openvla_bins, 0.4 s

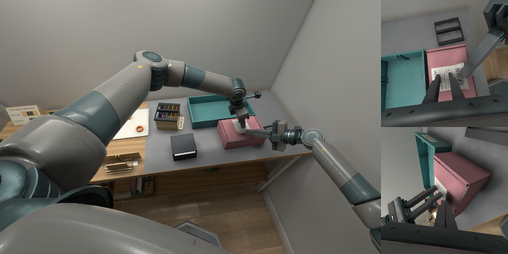R 293 24 782, -71 -10 70, 11 96 24, 0. L 274 -20 825, 36 51 78, 17 79 -59, 27. Base. Head 21 51. Camera 730, 0 -62 -78

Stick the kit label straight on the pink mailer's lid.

128 124 127 128 129 128 26 128 128 128 128 128 128 53 128 128 128 128 128
